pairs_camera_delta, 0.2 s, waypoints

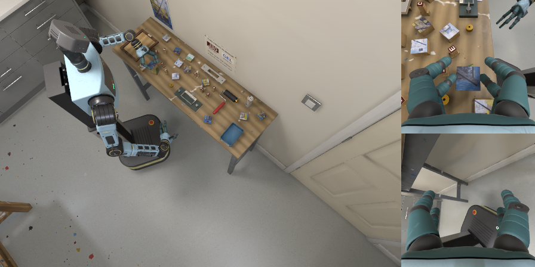R -221 -27 1746, 10 -63 77, 57 67 47, 112, tips 19 -66 131, 19 66 131, -19 66 131, -19 -66 131. L -324 -467 1675, 55 68 49, -69 70 -20, 57, tips 19 36 131, 19 -37 131, -19 -29 132, -19 30 132. Base. Camera 2324, -5 -32 -95

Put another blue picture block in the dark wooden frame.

R: position x=+1 y=+1 z=+0 rotation rx=+0.1 ry=-0.2 rz=+0.0 thumb thumb_x=+0 thumb_y=+0 thumb_z=+0 index index_x=+0 index_y=+0 index_z=+0 middle middle_x=+0 middle_y=+0 middle_z=+0 ring ring_x=+0 ring_y=+0 ring_z=+0 | L: position x=+1 y=+0 z=+0 rotation rx=+0.0 ry=-0.1 rz=-0.2 grip=-1 thumb thumb_x=+0 thumb_y=+0 thumb_z=+0 index index_x=+0 index_y=-1 index_z=+0 middle middle_x=+0 middle_y=+14 middle_z=-3 ring ring_x=+0 ring_y=-14 ring_z=-3 | base forward=-29 left=+54 turn_left=-0.1
